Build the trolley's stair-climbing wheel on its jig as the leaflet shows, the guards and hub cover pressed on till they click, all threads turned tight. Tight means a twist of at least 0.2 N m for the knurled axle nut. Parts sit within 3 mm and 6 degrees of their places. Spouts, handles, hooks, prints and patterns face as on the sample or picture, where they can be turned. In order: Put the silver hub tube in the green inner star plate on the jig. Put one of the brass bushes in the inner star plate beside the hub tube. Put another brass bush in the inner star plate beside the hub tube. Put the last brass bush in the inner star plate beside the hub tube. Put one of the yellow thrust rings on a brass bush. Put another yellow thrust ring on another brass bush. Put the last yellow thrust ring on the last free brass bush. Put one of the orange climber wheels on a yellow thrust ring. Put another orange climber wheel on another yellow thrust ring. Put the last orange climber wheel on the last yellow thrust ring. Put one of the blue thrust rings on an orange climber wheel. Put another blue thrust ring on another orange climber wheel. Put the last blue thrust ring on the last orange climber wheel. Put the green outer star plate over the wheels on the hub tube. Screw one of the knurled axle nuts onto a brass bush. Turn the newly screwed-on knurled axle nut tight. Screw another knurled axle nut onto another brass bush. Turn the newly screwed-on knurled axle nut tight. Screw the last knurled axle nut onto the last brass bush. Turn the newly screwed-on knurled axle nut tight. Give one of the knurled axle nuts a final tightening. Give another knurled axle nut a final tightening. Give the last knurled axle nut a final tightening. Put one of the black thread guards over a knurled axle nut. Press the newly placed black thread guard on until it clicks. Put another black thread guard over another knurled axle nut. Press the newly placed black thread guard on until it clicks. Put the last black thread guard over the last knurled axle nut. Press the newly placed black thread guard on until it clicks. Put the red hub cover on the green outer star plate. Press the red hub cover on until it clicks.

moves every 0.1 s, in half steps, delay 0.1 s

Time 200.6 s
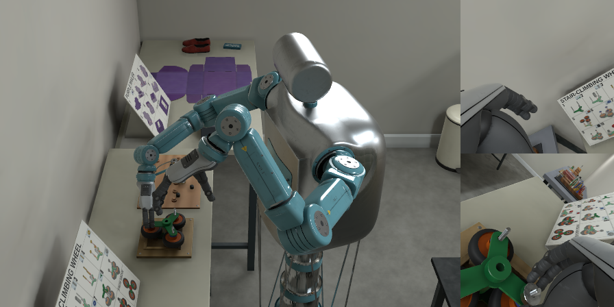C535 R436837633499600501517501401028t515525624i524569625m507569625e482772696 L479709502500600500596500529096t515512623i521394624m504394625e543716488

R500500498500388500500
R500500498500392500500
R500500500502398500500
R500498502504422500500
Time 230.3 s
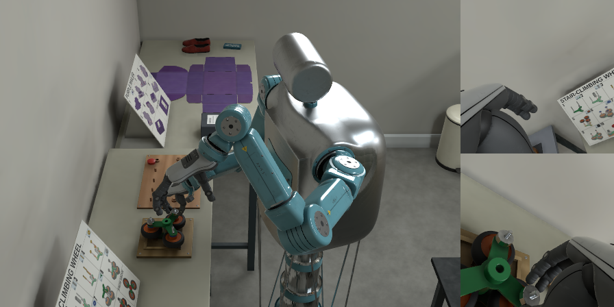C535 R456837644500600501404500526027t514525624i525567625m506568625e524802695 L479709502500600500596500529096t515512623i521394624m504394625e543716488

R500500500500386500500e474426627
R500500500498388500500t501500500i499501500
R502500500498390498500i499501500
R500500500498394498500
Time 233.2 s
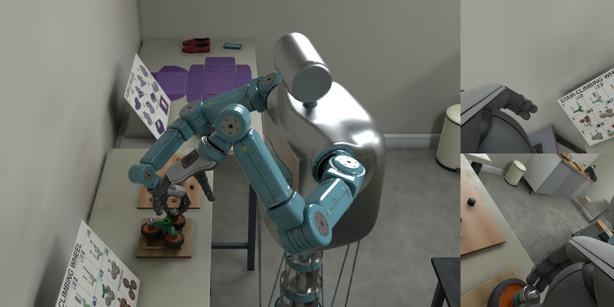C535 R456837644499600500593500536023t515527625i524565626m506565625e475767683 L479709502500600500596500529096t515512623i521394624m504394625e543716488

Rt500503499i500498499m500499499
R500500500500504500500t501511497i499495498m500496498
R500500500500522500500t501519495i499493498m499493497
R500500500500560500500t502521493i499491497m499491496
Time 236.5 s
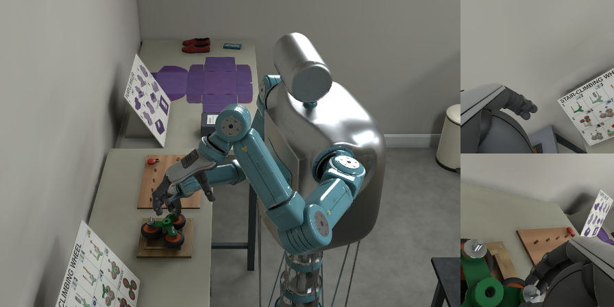C535 R456837644499600500451500587019t515529624i524562625m506563625e522806670 L479709502500600500596500529096t515512623i521394624m504394625e543716488

R500500498500472498500t500499500i500501500m500501500
R500500498500438500500t500499500i500502500m500502500
R500500500500406500500t500498500i500503500m500502500e512488607
R502500500500392500500t500497500i500503500m500503500
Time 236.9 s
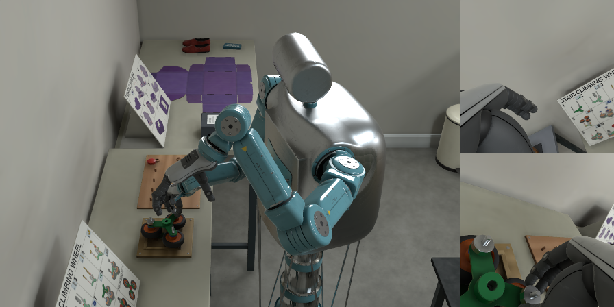C535 R456837644500600500432500573023t515527624i524564625m506565625e523806677 L479709502500600500596500529096t515512623i521394624m504394625e543716488

R502500500500388498500
R502502500500386498500i500502500m500502500e482440630
R502500500498388498500t500501500
R502500500498388498500t500501500m500501500
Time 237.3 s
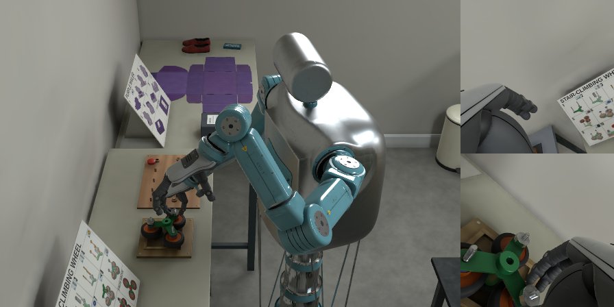C535 R456837644500600501400500491028t515524624i524567625m506568625e521793710 L479709502500600500596500529096t515512623i521394624m504394625e543716488

R500500498498388498500
R500500500498396498500
R498500502498406498500e433418536
R496500502498412498500
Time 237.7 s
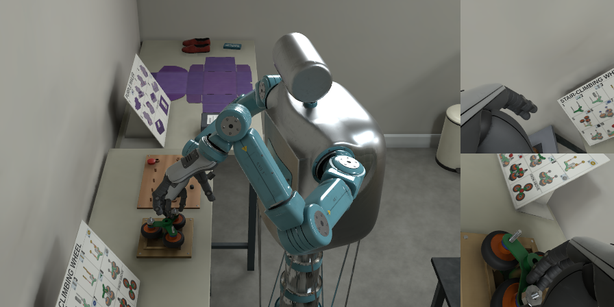C535 R457837644500600501436501423028t515525624i524568625m506569625e508775723 L479709502500600500596500529096t515512623i521394624m504394625e543716488

R494498505498412500500i499501500
R496498502498410500500
R498500500500402498500
R500498496500392498500
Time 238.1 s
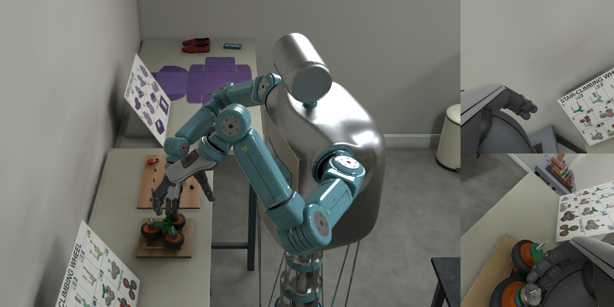C535 R456837645500600501496501400029t515525624i524569625m506568625e498771719 L479709502500600500596500529096t515512623i521394624m504394625e543716488

R500498496498388498500
R500498498498386500500
R500500500500386500500
R500500500502388500500e444488413
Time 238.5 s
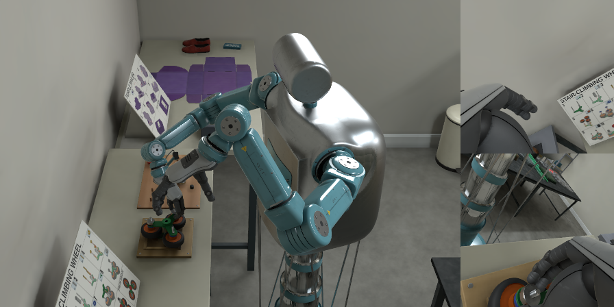C535 R456837644500600499563500422029t515525624i523569625m506568625e489773707 L479709502500600500596500529096t515512623i521394624m504394625e543716488

R500500500502388500500
R500498500502386502500
R500500498502386502500e466480433
R500500500502396500500e467468447
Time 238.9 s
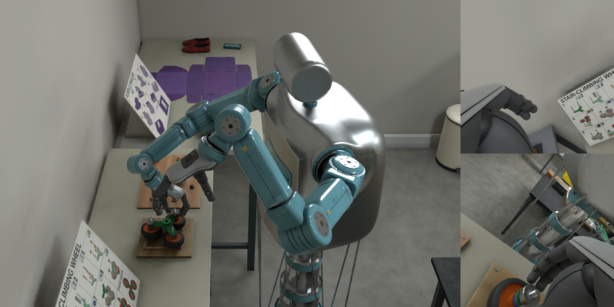C535 R456837644500600499600500504029t515525624i523569625m506568625e477770686 L479709502500600500596500529096t515512623i521394624m504394625e543716488

R498500502502434500500
hold
hold
R500500500500500500500
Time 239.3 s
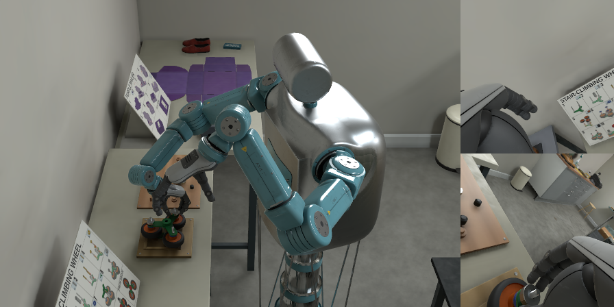C535 R456837644500600500591500542029t515525624i523569625m506568625e474767683 L479709502500600500596500529096t515512623i521394624m504394625e543716488

hold
hold
R502500498t500503500i500498500m500497500
Rt500505500i500496500m500495500
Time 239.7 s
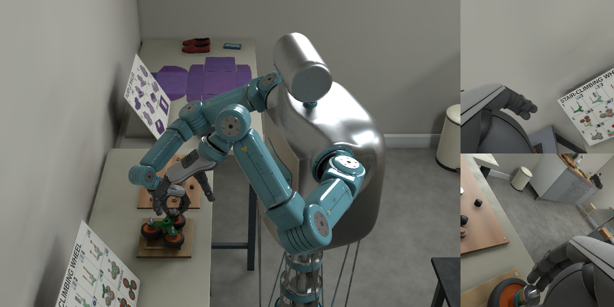C535 R456837644500600500591500542029t515525624i523569625m506568625e474767683 L479709502500600500596500529096t515512623i521394624m504394625e543716488

Rt500505500m500495500
R500500500500502500500t500500499i500496500m500495500
R500500500500512500500t500499500i500496500m500499500
R500500500500528500500t500504499i500499500m500498499
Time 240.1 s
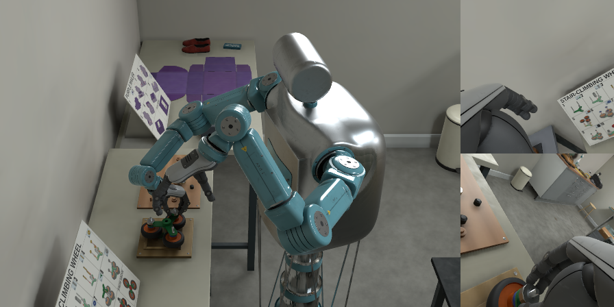C535 R456837644500600500591500541023t515527624i524565625m506564626e475767683 L479709502500600500596500529096t515512623i521394624m504394625e543716488

R500500500500560502500t501513497i500497499m500495498
R500502500500592502500t502520495i499494498m500492497e515504549
R500502502500608500500t502515496i499495498m500494497
R500500502500612500500t503515496i499494498m500494497
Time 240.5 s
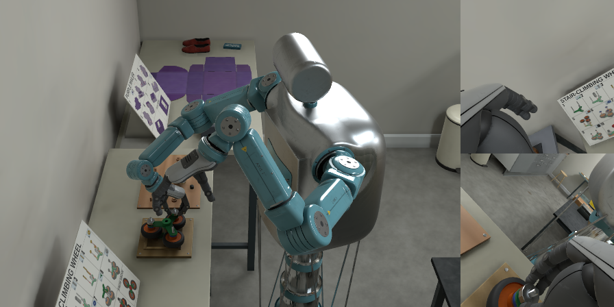C535 R456837644499600500600501491019t514530624i524564625m506563625e478768692 L479709502500600500596500529096t515512623i521394624m504394625e543716488

R502500502500612500500t503517495i499493498m499493497
R502500502498612500500t503519494i499492498m499492497
R502500500498612500500e555490591
R502500500498612500500i498491498m500491497
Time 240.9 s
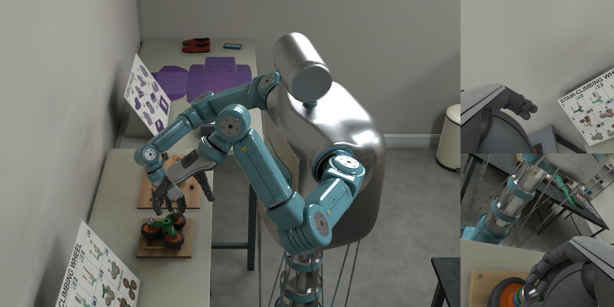C535 R456837644499600501561501421018t514530624i524564625m506563625e488768710 L479709502500600500596500529096t515512623i521394624m504394625e543716488

R502500500498604500500t504519494i498491497
R502502500498594500500
R502502500500590500500
R504500498500586500500e547514530
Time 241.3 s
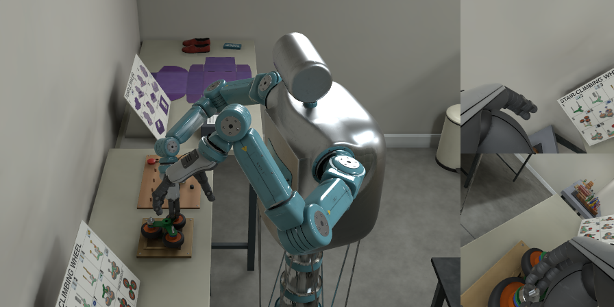C535 R456837644500600501492501400018t515530624i524564625m506562625e497765722 L479709502500600500596500529096t515512623i521394624m504394625e543716488

R504500496498586500500e564550514
R504502496498594502500e576578495
R502500496500602502500
R500500498500610502500e568594451
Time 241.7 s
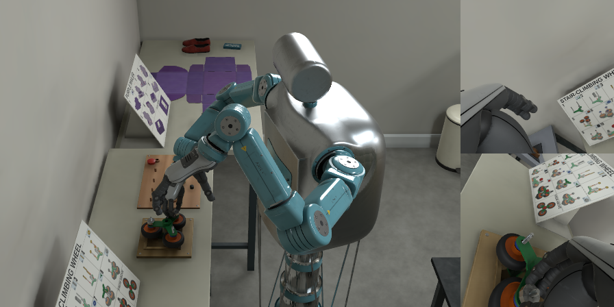C535 R456837644500600501432501426018t514530624i524563625m506562625e511778722 L479709503500600500596500529096t515512623i521394624m504394625e543716488

R500500498500612502500
R498500498500614502500
R498500498500614502500
R498500498500614502500
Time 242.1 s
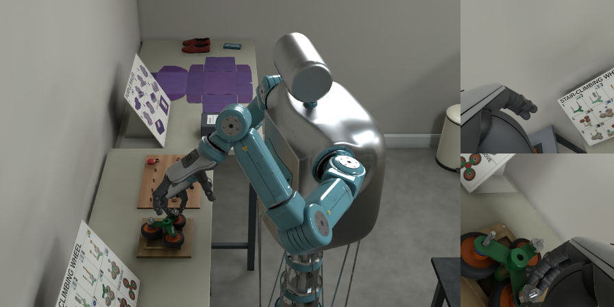C535 R456837644500600500400500499018t514529624i524563625m506562625e521797703 L479708502500600500596500529096t515512623i521394624m504394625e543716488

R500500496502614500500e505552365
R500500496502614500500
R498500498502610500500
R500498498502576500500
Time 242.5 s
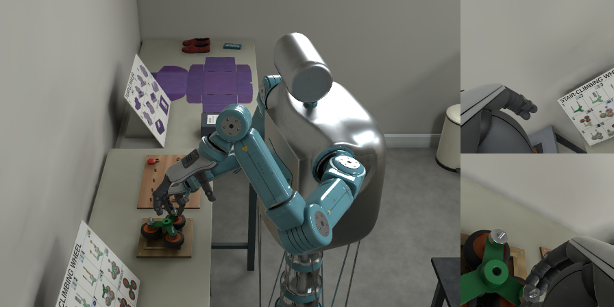C535 R456837644500600500424500566018t514529624i524563625m506562625e522805682 L479709502500600500596500529096t515512623i521394624m504394625e543716488

R500498498502532500500
hold
hold
R498500498t504517495i499493498m500493497
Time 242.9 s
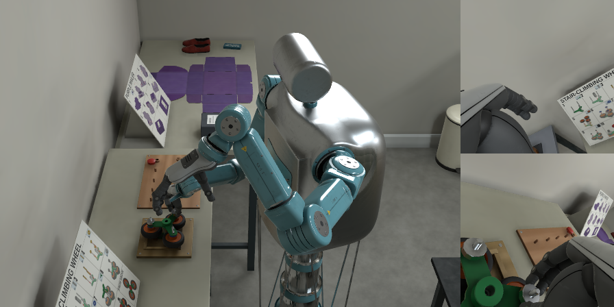C535 R456837644500600500451500587018t515529624i524563625m506562625e521805671 L479709502500600500596500529096t515512623i521394624m504394625e543716488

R498500498500494500500t502507498i499497499m500497499
R498500498500462500500t500499500i500501500m500501500
R498500498500428500500t500499500i500501500m500501500
R498500498500404498500t500499500i500502500m500502500
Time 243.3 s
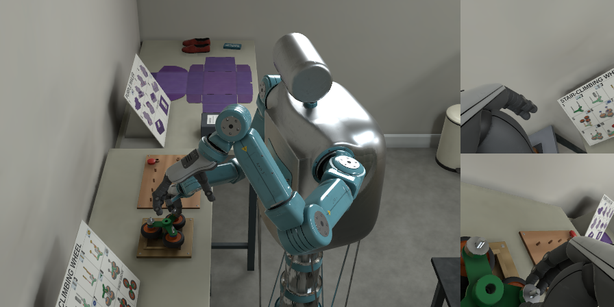C535 R456837644499600500436499577021t514528624i523564625m506563625e522805679 L479709502500600500596500529096t515512623i521394624m504394625e543716488

R500500500500392498500t500499500i500503500m500502500
R502502500500386498500t499498500m500502500
R504502500500386500500i500501500e482436630
R502500500500386500500i500499500
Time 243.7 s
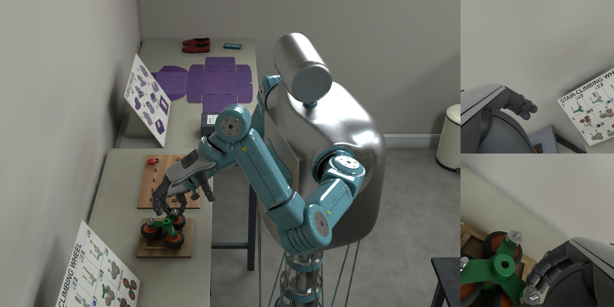C535 R456837644500600500400500509026t515525624i524567625m506566626e522797705 L479709502500600500596500529096t515512623i521394624m504394625e543716488

R502500500500386498500i500499500m500502500
R502500500500388498500t501500500i500501501
R502500500500392498500m500502500
R500500502498402498500e425410533
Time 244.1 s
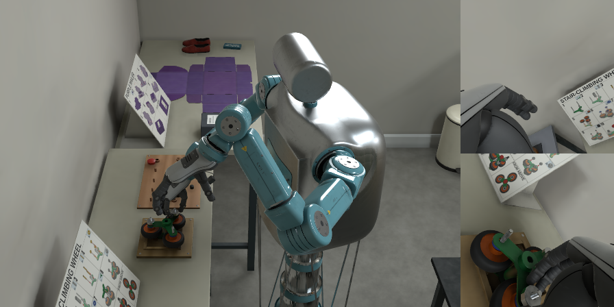C535 R457837644499600501426501433028t514525624i524567625m506568626e511778722 L479709502500600500596500529096t515512623i521394624m504394625e543716488

R498500502498410498500i500501500e423418513
R497500506500414498500e435442494
R496500504500414498500
R498500500500414498500
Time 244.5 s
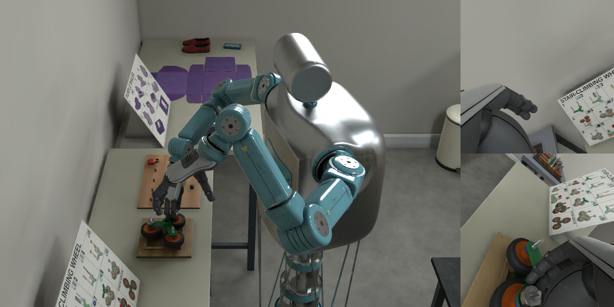C535 R456837644500600501482501402028t515525624i524568626m506568625e497766722 L479709502500600500596500529096t515512623i521394624m504394625e543716488

R500500498500406498500
R500498498500394498500
R500498498500388500500
R500500498500388500500
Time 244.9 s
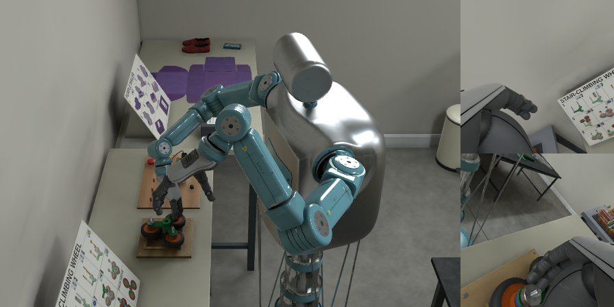C535 R456837644500600500552500414029t515525624i524569626m506568626e487770708 L479709502500600500596500529096t515512623i521394624m504394625e543716488

R500500500500388500500e445496411
R500500500502388500500
R500500500502388500500
R500500500502386500500
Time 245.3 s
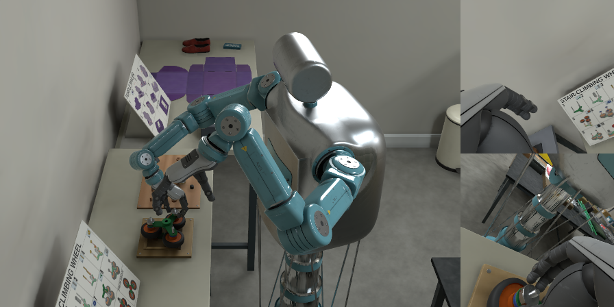C535 R456837644500600499598500479029t515525624i524569626m506568626e478769690 L479709502500600500596500529096t515512623i521394624m504394625e543716488

R498500500502386502500e474484440
R498500500502388502500e469464453
R500500502502422500500e475462470
R500500502502466500500
